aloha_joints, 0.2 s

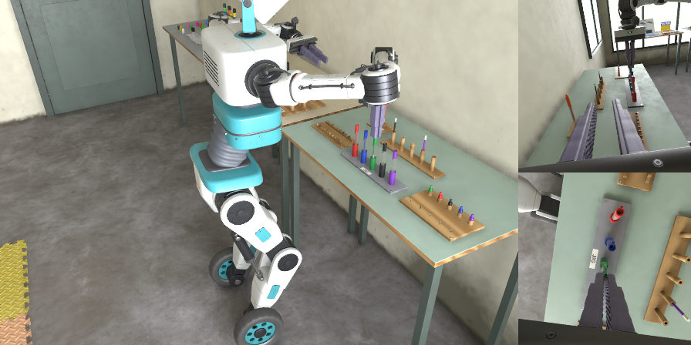R joints 109 53 -108 115 99 -83 140, 414 -230 149, 1 0 -100, 99 16 1, 5. L joints 68 83 -79 97 -14 63 -95, 448 250 243, 20 -95 -24, -98 -21 0, 26. Torso joints 335. Base. Camera -386 -1405 890, 26 80 -54, 94 -34 -4
[1.188, 1.446, -1.379, 1.685, -0.252, 1.095, -1.653, 0.20, 1.906, 0.924, -1.881, 2.003, 1.728, -1.446, 2.450, 0.04, 0.335, 0.000, 0.000, 0.000]

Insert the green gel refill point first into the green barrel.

[1.188, 1.446, -1.379, 1.686, -0.252, 1.095, -1.653, 0.20, 1.906, 0.924, -1.881, 2.003, 1.728, -1.446, 2.450, 0.16, 0.335, 0.000, 0.000, 0.000]
